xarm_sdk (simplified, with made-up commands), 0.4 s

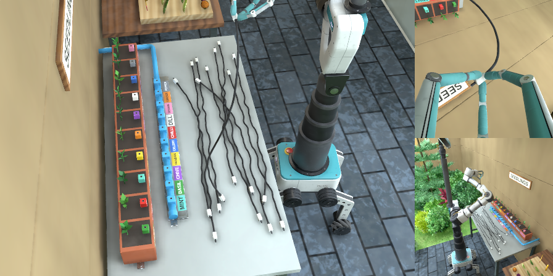R 417 319 1500, 64 66 -39, -1 51 86, 9, tips 0 -12 197, 6 5 198, -13 4 198. Base. Camera 507 1366 2294, 0 -62 -78, -100 1 0
arm.set_servo_cartesian([417.0, 319.3, 1499.7, 114.4, 19.3, 144.7])
arm.set_gripper_position(43)
arm.move_thumb(0.0, -11.5, 197.0)
arm.move_index(5.9, 4.5, 197.5)
arm.move_middle(-12.8, 4.3, 198.2)
base.move(0.0, 0.0, 0.0)

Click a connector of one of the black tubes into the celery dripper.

arm.set_servo_cartesian([451.4, 227.5, 1436.7, 120.5, 15.5, 146.0])
arm.set_gripper_position(55)
arm.move_thumb(-2.0, 6.6, 190.0)
arm.move_index(-5.1, -2.4, 192.6)
arm.move_middle(14.4, -18.6, 181.2)
